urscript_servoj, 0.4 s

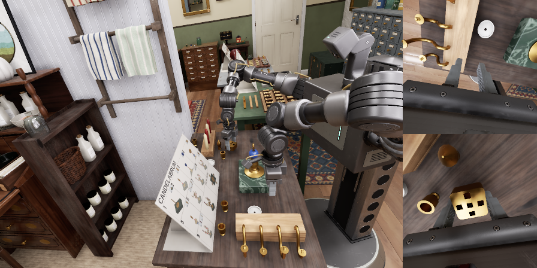R joints 112 46 -125 117 -67 6 25, 461 -333 42, 0 0 -100, -73 -68 0, 56. L joints 134 21 -126 117 -56 28 -17, 465 177 187, 0 0 -100, -32 -95 0, 31. Torso joints 580. Base. Camera 728 693 780, -9 -85 -51, -97 19 -15
servoj([1.9612, 0.7970, -2.1785, 2.0470, -1.1653, 0.1005, 0.4416]) # right
rq_move(126) # right
servoj([2.3382, 0.3689, -2.2029, 2.0451, -0.9753, 0.4919, -0.2986]) # left
rq_move(183) # left
set_torso([0.580])
set_base([0.000, 0.000, 0.0000])

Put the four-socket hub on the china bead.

servoj([2.1044, 0.6628, -2.1028, 2.1551, -1.1864, 0.2428, 0.1182]) # right
rq_move(153) # right
servoj([2.3385, 0.3687, -2.2023, 2.0466, -0.9750, 0.4909, -0.2970]) # left
set_base([0.000, 0.000, 0.0004])
